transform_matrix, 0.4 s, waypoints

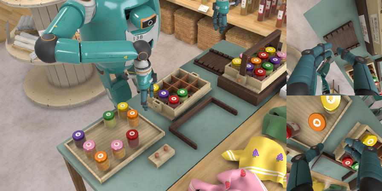R 415 -238 903, -2 4 -100, -64 77 4, 54, tips 0 -36 145, 12 35 146, -12 35 147. L 341 296 961, -1 0 -100, 87 -50 -1, 12, tips 0 15 146, 12 -14 147, -12 -14 146. Base. Camera 1131 -807 1711, -60 46 -65, 66 74 -8
right matrix: -0.771 -0.636 -0.019 0.415 -0.636 0.770 0.040 -0.238 -0.011 0.043 -0.999 0.903; gripper: 0.054; thumb: 0.000 -0.036 0.145; index: 0.012 0.035 0.146; middle: -0.012 0.035 0.147
left matrix: 0.499 0.866 -0.010 0.341 0.866 -0.499 -0.001 0.296 -0.006 -0.008 -1.000 0.961; gripper: 0.012; thumb: 0.000 0.015 0.146; index: 0.012 -0.014 0.147; middle: -0.012 -0.014 0.146
base: 0.000 0.000 0.000

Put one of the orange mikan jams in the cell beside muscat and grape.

right matrix: -0.807 -0.590 -0.011 0.397 -0.590 0.806 0.033 -0.305 -0.011 0.033 -0.999 0.903; thumb: 0.000 -0.037 0.145; index: 0.012 0.036 0.146
left matrix: 0.499 0.866 -0.010 0.340 0.866 -0.499 0.000 0.296 -0.005 -0.009 -1.000 0.961; gripper: 0.011; index: 0.012 -0.013 0.147; middle: -0.012 -0.013 0.146
